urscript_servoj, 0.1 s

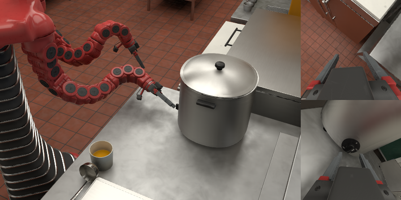R joints -40 6 29 21 -19 -33 30, 678 -352 54, 47 -84 -29, -49 -51 71, 56. L joints 3 13 -33 27 -63 -38 -15, 642 42 62, 41 -10 -90, -2 -99 10, 80. Torso joints 680. Camera 112 -1667 1227, 26 74 -63, 95 -32 1
servoj([-0.6927, 0.1048, 0.5022, 0.3594, -0.3307, -0.5677, 0.5297]) # right
rq_move(77) # right
servoj([0.0554, 0.2264, -0.5739, 0.4668, -1.1059, -0.6556, -0.2680]) # left
rq_move(0) # left
set_torso([0.680])

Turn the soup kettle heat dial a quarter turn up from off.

servoj([-0.6997, 0.1198, 0.5040, 0.3330, -0.3359, -0.5391, 0.5227]) # right
